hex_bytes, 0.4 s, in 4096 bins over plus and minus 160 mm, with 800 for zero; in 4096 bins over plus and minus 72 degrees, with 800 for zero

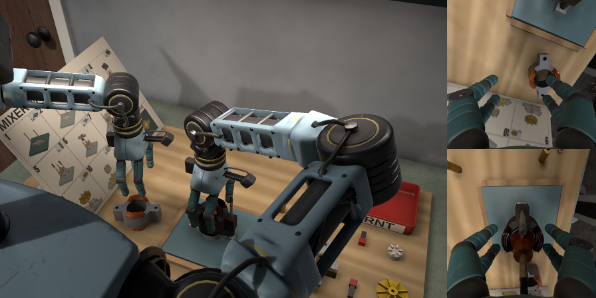R -33 677 622, 0 100 0, -40 0 -92, 74, tips 18 -45 131, 19 45 131, -19 45 131, -19 -45 131. L -203 670 717, 0 100 3, -7 2 -100, 74, tips 19 45 131, 19 -45 131, -19 -45 131, -19 45 131. Base. Camera 780, -1 64 77, 100 1 0

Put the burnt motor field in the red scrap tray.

8008008008008008005608008008008008008008008008008008008007FA9268397F77FF7D555D800800800800800800800800800800800800800800800
